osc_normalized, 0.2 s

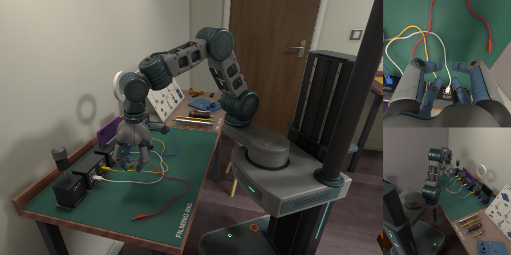R 529 -74 904, 10 -4 -99, 90 43 8, 36, tips 0 -27 157, 27 0 157, 0 28 157, -27 0 157. Base. Camera 551 588 1361, -29 -84 -46, -95 32 0

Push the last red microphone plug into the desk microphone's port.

[-0.035, 0.273, -0.006, 0.016, 0.042, 0.124, 0.55, 0.000, 0.000, 0.000, 0.000, 0.000, 0.000, 0.000, 0.000, 0.000, 0.000, 0.000, 0.000, 0.000, 0.000, 0.000]
